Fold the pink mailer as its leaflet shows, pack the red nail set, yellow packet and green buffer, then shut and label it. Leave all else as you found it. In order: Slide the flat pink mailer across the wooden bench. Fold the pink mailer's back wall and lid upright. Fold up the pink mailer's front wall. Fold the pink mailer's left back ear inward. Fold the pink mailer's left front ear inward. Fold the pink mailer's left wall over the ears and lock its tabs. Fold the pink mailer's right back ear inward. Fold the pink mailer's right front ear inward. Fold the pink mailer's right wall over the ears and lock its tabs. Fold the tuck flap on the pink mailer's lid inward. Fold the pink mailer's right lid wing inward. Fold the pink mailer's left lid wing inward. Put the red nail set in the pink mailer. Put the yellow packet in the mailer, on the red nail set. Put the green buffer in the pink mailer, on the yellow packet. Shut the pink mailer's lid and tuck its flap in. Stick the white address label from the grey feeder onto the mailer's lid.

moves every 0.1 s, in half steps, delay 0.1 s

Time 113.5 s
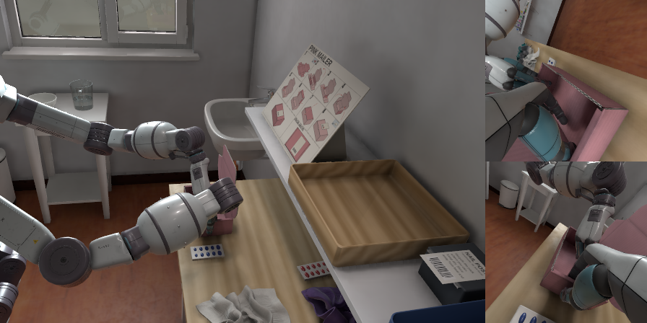C531 R493730522499600501482499598000t522557652i523582654m509556579e407697445 L495732565550585519494482598023t521472653i522412654m509446593e374710628

L495520506i499491501
L495526506i499491501
L495536504
L497546502i499492501
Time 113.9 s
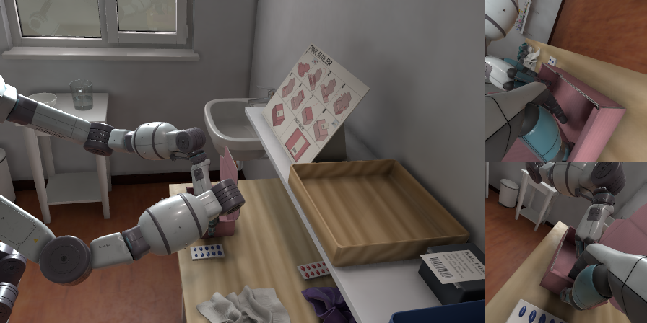C531 R493730522500600500482500598000t522557652i523581654m509556579e407697445 L494733566551584518493483598024t521472653i522409654m509446593e373712629

hold
hold
hold
R504498492501494502500t502510496i501491498 Li499490502
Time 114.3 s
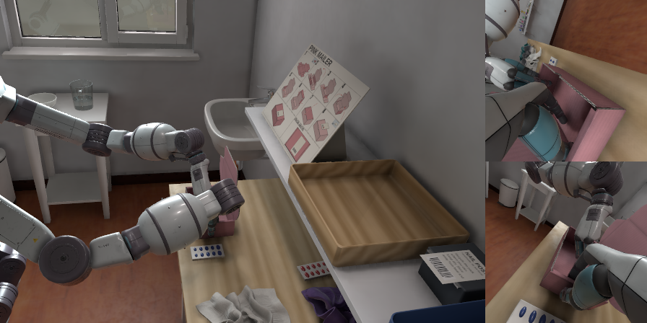C531 R492730523500600500482500598000t522557652i523581654m509556579e407697445 L494733565552584517492485599023t521472653i522410654m509446593e372713629

R503496488501486502500t500503499i500497499
R503496488t500499500i500499499 Li499490502
R504500492498496501500t500497501i501498500 Lt500501500i500499501
R505504494i501498500 Lt500497500i500504500m500500499
